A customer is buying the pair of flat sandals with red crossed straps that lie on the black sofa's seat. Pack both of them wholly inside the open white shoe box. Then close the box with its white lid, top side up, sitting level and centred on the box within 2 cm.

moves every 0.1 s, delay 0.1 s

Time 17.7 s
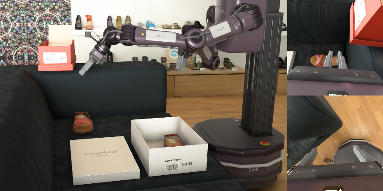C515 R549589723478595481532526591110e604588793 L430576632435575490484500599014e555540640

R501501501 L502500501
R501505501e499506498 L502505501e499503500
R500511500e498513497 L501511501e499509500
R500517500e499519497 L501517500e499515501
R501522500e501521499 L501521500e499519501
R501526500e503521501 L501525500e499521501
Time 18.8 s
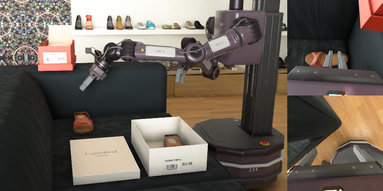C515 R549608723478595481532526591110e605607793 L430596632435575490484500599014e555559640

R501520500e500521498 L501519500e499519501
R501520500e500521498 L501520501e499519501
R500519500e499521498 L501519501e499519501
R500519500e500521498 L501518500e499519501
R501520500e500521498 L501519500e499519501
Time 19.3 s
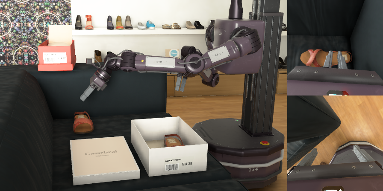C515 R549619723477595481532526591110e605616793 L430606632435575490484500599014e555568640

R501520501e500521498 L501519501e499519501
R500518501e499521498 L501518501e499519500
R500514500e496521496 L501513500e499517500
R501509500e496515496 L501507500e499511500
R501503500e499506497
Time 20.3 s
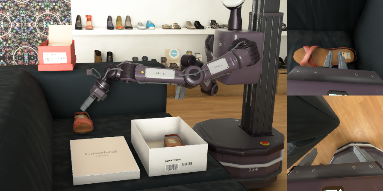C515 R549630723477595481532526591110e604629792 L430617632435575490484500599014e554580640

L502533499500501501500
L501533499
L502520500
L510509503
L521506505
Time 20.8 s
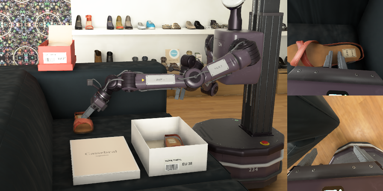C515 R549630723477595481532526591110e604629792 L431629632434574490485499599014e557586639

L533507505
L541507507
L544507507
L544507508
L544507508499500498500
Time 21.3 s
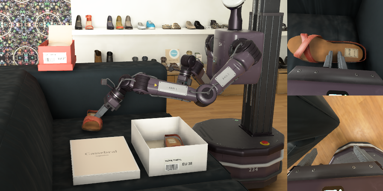C515 R549630723478595481532526591110e604629792 L450628635433574491485499599014e574605631

L545509507
L544509507
L541509507e527518500
L526509504
L510509500
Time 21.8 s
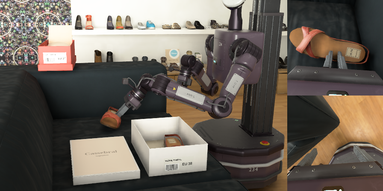C515 R549630723477595481532526591110e604629792 L472628638433573491485499599014e588616630

hold
hold
L503499500
L503490500
L501481500
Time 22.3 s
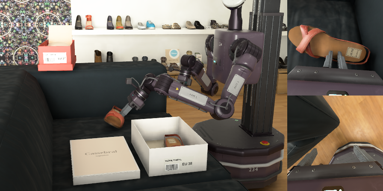C515 R549630723478596481532526591110e604630792 L473628638434575491485499599014e586616632

L501479500501498499510
L499483499509491496500
L498488499517483492521
L496492501520479489500
L495495501520478488522
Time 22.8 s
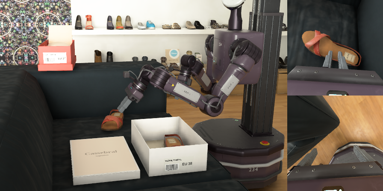C515 R549630723477595481532526591110e604629792 L472620638441580492472488595024e576614646

L496497501519477488500
L497497500518476488510
L497496500516476488500
L497496500514475487511
L497497499513475486500
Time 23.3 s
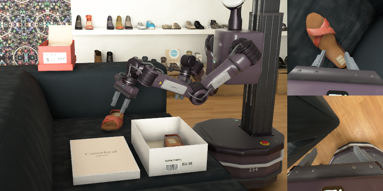C515 R549630723477595481532526591110e604629792 L469618638464593502430471565056e563603658

L497496499511475486510
L497496499510474486500
L497496499509474486511
L497496499507474485500
L497495500506476486500
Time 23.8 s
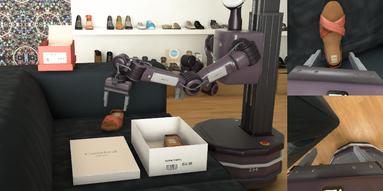C515 R549630723477595481532526591110e604629792 L467617637491599511401490512088e553586652

L499496500503485491500
hold
hold
hold
L504513502500505501500
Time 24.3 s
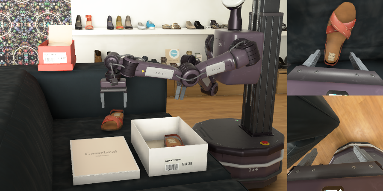C515 R549630723477595481532526591110e604629792 L466616637500599514400501493088e552580650

L506527503500509500497
L505532502500507500500
L503528501
L502522500
L501513500500500500495
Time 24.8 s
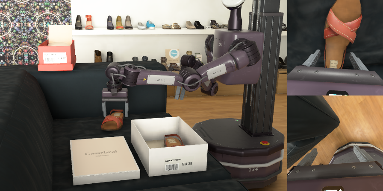C515 R549630723478595481532526591110e604629792 L468630638501599514400501503085e554586650

L501505500
hold
hold
L501499501500500500476
hold
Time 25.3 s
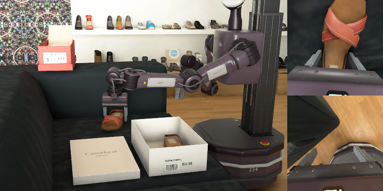C515 R549630723477595481532526591110e604629792 L468632638502599514400501503080e554587650

hold
hold
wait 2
L498477501500500501500e496490499
L496455501499501504500e494486502
L494444500496508511500e497495507
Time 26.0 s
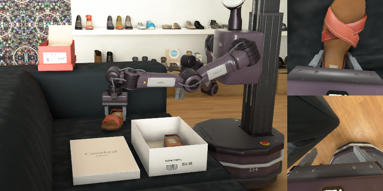C515 R549630723478596481532526591110e604629792 L468629638501599514400501503067e554585650

L493446499492517516500
L492446500489520519500
L490444500488521520500
L489448497487521521500
L488454492487521523500
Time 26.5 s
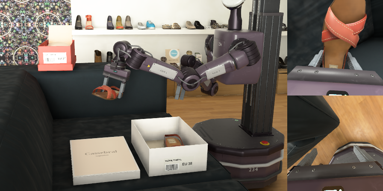C515 R549630723478595481532526591110e604629793 L463599638473596504410473533067e553586655

L491466486488525519500
L494475480487529513500
L496483474487530513500
L498487470486529515500e500492481
L497487468485529517500e502492475
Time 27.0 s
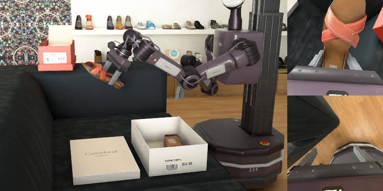C515 R549630723478595481532526591110e604629792 L458582629443582505451461578067e553584653

L497484470485529519500e504494476
L502486469483527518500e505496479
L508491467481525515500e504496484
L516499463479523509500e503493485
L523509459476522503500e504491481
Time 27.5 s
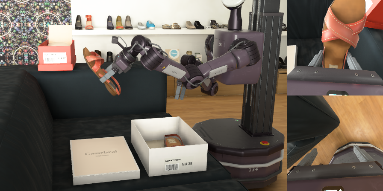C515 R549630723477595481532526591110e604629792 L458576609425563520515487598067e554579640

L531519452474521497500e508491474
L538527446472520491500e514494468
L543530442471520487500e517498468
L548530439471521484500e520501468
L554529434471522480500e528497460
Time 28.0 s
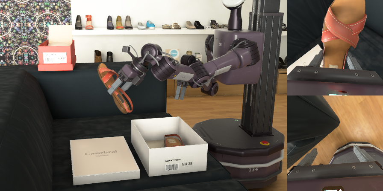C515 R549630723477595481532526591110e604629792 L474588582438577513551526582067e558576627

L561528429471523476500e536489453
L568524430475523472500e539480456
L572519435479521469500e532477466
L550510458487514478500
L519502485495505491500
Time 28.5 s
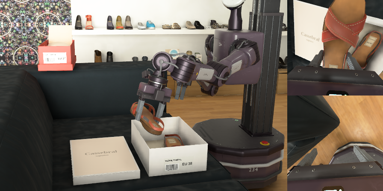C515 R549630723477595481532526591110e604629792 L507603543481597487591522535067e575568605

hold
L499497503
hold
L500499502
L499508502500501501500
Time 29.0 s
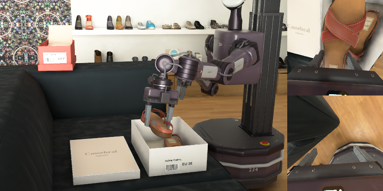C515 R549630723478595481532526591110e604629792 L512604539488598483594516530067e577567603

L498519501
L498525500
L499527500
L498531501
L498536501
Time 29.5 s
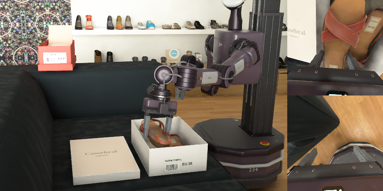C515 R549630723477595481532526591110e604629792 L510617539488598483594517529067e579573603

L499531501
L500520500499500500510
L501508501499500500507
L502502502
hold
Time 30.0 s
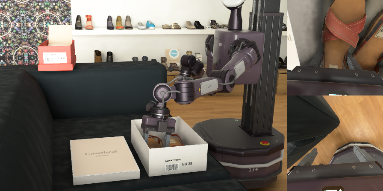C515 R549630723477595481532526591110e604629792 L510630538488598483594517529067e580577604

hold
hold
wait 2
L504476502
L505453503
L504446503
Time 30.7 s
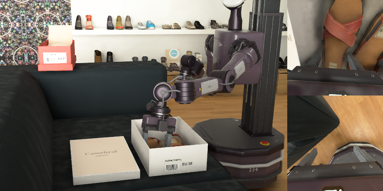C515 R549630723478596481532526591110e604629792 L510626539488598483594517529074e580576603

L500454504501498501500
L488468508503487505500
L476481513505475510497
L470490515507470512500
L468494515508470513500
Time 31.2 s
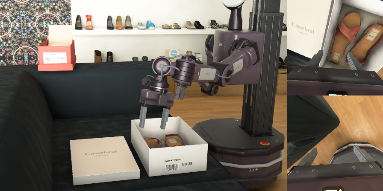C515 R549630723477595481532526591110e604629792 L506606542484597484585522548074e575570605

L465496516509470513500
L464498516509470512500
L466501515510471511500
L471506513511471511500
L477510511511471510500
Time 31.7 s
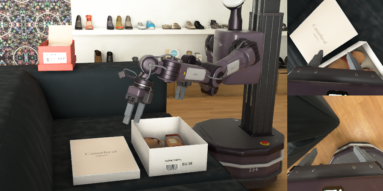C515 R549630723477595481532526591110e604629792 L487605551470595489538523590071e569572611

L482515509511471508500
L484521508512471507500
L486524507511473507500
L492516505507484504500
L498504502502495502500
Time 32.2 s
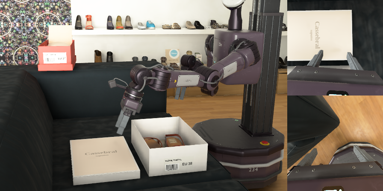C515 R549630723478595481532526591110e604629792 L476616556462592491479501598071e566578617

hold
hold
hold
hold
L500498501
hold
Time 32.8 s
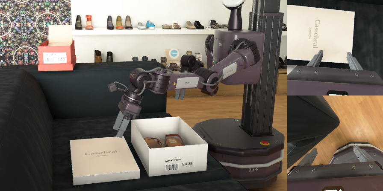C515 R549630723477595481532526591110e604629792 L475617556461592491478500597071e566578617

hold
L501498501
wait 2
L501513502
L501526502
L501527501
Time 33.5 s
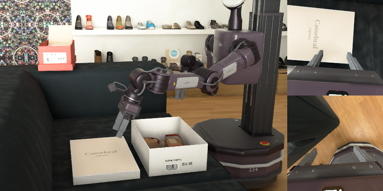C515 R549630723477595481532526591110e604629792 L475619556461592491478500597071e566579617

L501518502
L498508510
L495507521
L491507534
L488507543
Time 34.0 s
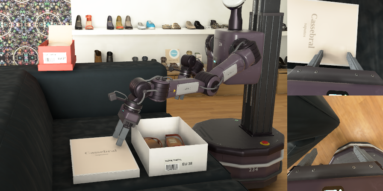C515 R549630723477595481532526591110e604629792 L474626560460591490477500597071e567584619

L487507547
L488507547
L488507546
L487507546
L487507546
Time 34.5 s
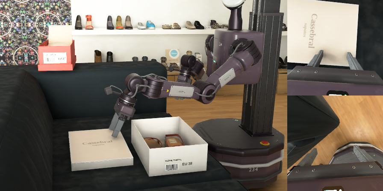C515 R549630723477595481532526591110e604629792 L468626582460591490477500597071e566596631

L488507546
L488507547
L487507547
L487507546
L488507546
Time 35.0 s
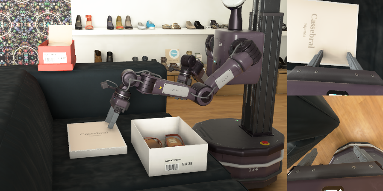C515 R549630723477595481532526591110e604629792 L461626608460591490477500597071e565601642

L488507547
L488507546
L488507545
L489505543
L493494527
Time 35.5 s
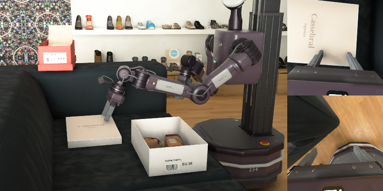C515 R549630723477595481532526591110e604629792 L455626631460591490477500597071e562601650

L497483506500500499513
L494481484500499502500
L489488470500499503526
L486494463499498504500
L485495462499497504535
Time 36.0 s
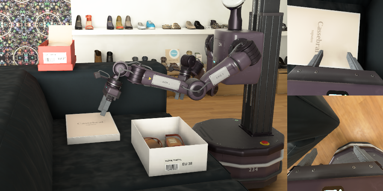C515 R549630723477595481532526591110e604629792 L451621629459591490476500597075e559595648

L485496461499498504500
L486495463498498504500
L492496477
hold
L500499501500500501500
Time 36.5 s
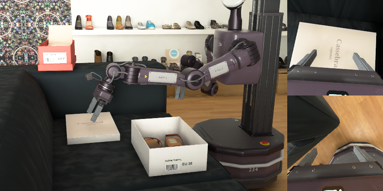C515 R549630723477595481532526591110e604629792 L443619610455588487472500596110e555582641

L501499501
hold
hold
L496509501498500506500
L492518502496500512500
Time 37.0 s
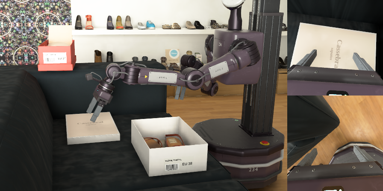C515 R549630723477595481532526591110e604629792 L442619610452587487472500596110e556585641

L495521502497500509500
L500516502
L509509504
L520509507
L533509509
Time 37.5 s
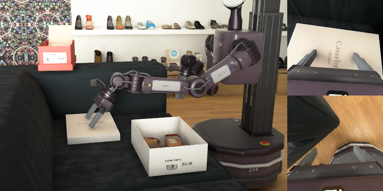C515 R549630723477595481532526591110e604629792 L441625611443580483472500596110e560593641

L541509511
L544510512
L544510512
L545510512
L547510512
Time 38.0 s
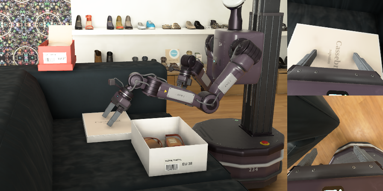C515 R549630723478595481532526591110e604629792 L464625616441579483473500596110e579616647

L547510512
L547510512
L547510513
L547510513
L548510512
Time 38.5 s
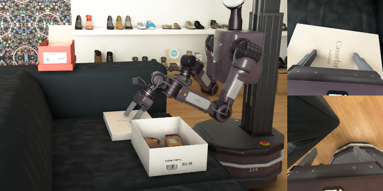C515 R549630723478595480532526591110e604629792 L488625622441579483473500596110e596627656

L548510512501499496500
L549510513
L550510513
L550510514
L547510512
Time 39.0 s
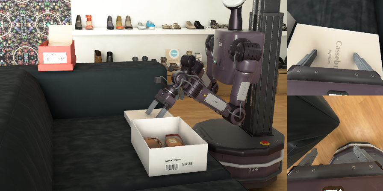C515 R549630723478595480532526591110e604629792 L513625628441579483472500596110e616631668

L531510507
hold
hold
L504510500
hold
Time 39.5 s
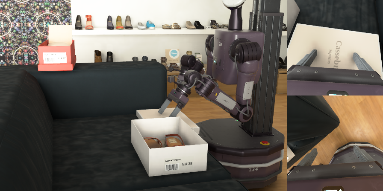C515 R549630723477595480532526591110e604629792 L523625630442579483472500596110e622631673

R500496500e500496500 L504506500e501496500
R500489500e500489500 L504499500e501489500
R501482500e500482500 L503490500e501482499
R501476500e498479499 L501478500e498479499
R501472500e496479496 L501472500e495479499
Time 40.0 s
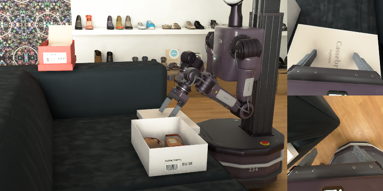C515 R549622723477595481532526591110e604623792 L524620630444581483472500596110e622624673

R500475500e498480497 L501475500e497480499
R500480500e500480499 L500479500e499480500
R501482500e501480500 L500481501e500480500
R501481500e501480500 L500481501e501480499
R500480500e500480500 L501480500e501480499
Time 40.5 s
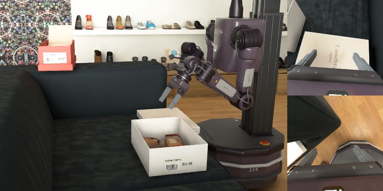C515 R549610723478596481532526591110e603612791 L524608630444581483472500596110e621613673

R500480500e500480499 L501479500e500480500
R501481501e501480500 L500480500e500480500
R501482501e502480501 L500481500e501480499
R500486500e504480502 L501486500e505480499
R500492500e503487502 L501493500e504487499
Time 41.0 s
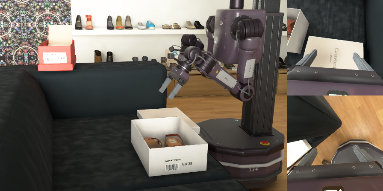C515 R549600723478595481532526591110e604600792 L524598630444581483472500596110e622602673

Re501496501
R501500500
hold
hold
L511506502490508505489
L522514504481515508478
